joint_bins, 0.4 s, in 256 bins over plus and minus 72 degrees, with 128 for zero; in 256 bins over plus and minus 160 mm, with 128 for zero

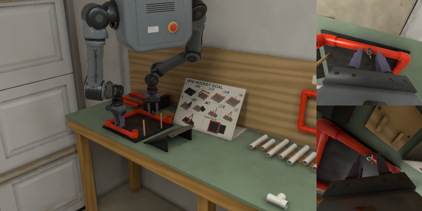R joints 32 23 -58 61 -58 -43 -55, 440 -190 67, 0 0 -100, -44 -90 0, 41. L joints 3 7 -32 77 -28 -75 -10, 359 73 69, 0 0 -100, 93 36 0, 41. Torso joints 768. Base. Camera -1390 665 873, 84 -41 -36, -45 -89 -4

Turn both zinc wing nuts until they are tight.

136 130 111 129 130 138 88 2 123 123 133 130 151 125 152 2 128 128 128 128
